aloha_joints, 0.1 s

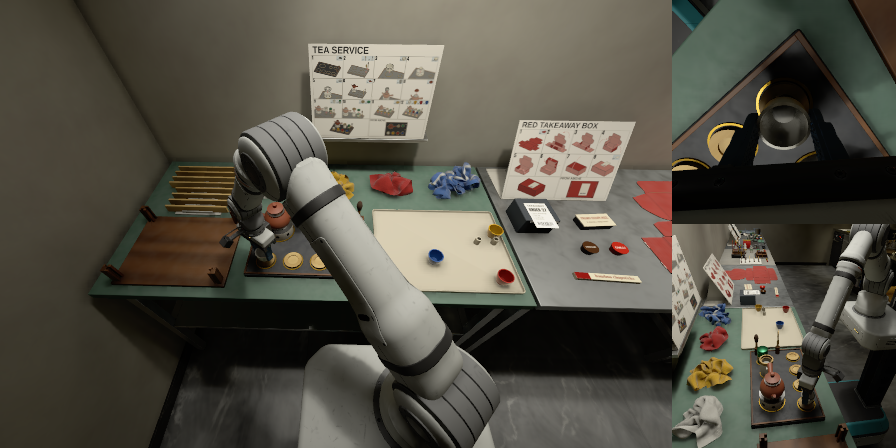R joints -44 51 94 1 35 78, 475 397 69, -1 0 -100, 58 82 -1, 47. Torso joints 581. Base. Camera 0 152 806, 63 1 -78, 2 -100 0
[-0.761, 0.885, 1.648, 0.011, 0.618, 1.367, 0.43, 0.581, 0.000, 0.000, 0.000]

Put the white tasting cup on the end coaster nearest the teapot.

[-0.761, 0.898, 1.651, 0.001, 0.595, 1.376, 0.36, 0.581, 0.000, 0.000, 0.000]
